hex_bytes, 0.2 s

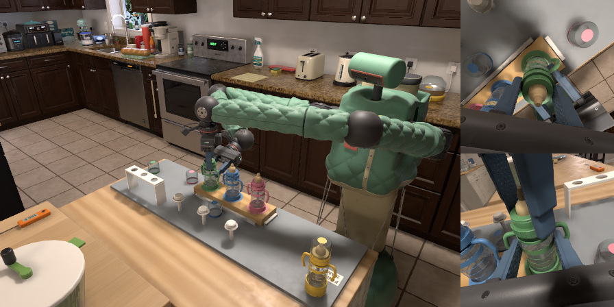R -79 619 1081, -61 30 -73, -77 -1 64, 48. L -83 575 1074, 0 100 1, 6 -1 100, 47. Base. Camera 721, -1 45 89, 100 1 0

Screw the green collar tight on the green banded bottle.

800800800800800800A6B8007FE7FB8027F88089FE800800800
